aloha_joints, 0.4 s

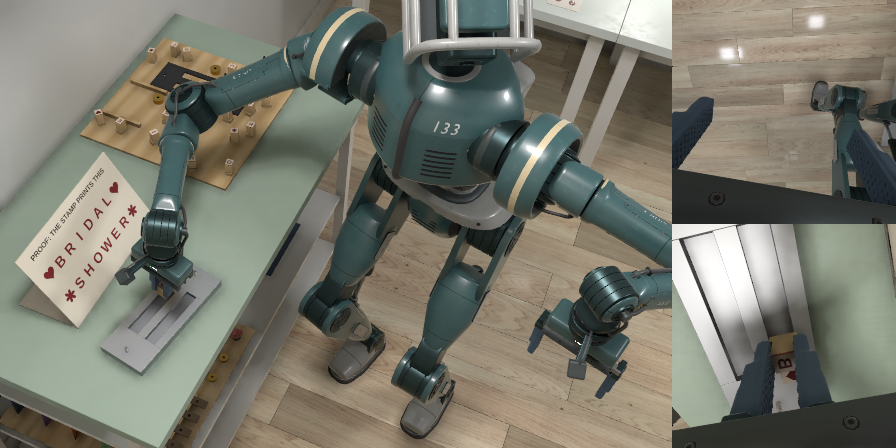R joints 54 43 -61 88 -122 95 31, 503 -283 56, 3 -13 -99, 12 -98 13, 17. L joints -38 84 65 120 100 -116 27, 296 433 302, 0 0 -100, 0 -100 0, 110. Torso joints 379. Base. Camera 1044 499 1456, -50 -35 -79, -63 78 5
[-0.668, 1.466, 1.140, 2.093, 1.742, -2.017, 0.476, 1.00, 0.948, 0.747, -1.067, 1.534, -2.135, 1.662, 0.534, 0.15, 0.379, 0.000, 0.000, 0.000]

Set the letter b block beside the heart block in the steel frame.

[-0.668, 1.466, 1.140, 2.093, 1.742, -2.017, 0.476, 1.00, 0.942, 0.751, -1.068, 1.540, -2.136, 1.657, 0.537, 0.00, 0.379, 0.000, 0.000, 0.000]
